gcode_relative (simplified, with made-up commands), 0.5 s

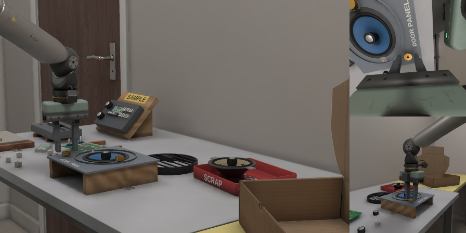R 358 99 85, 0 0 -100, -99 16 0, 35. Camera -320 -1270 408, 60 79 -16, 80 -60 0

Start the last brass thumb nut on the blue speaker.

G91 G1 X-0.2 Y0.0 Z-8.3 A0.0 B0.0 C0.0 S0.0
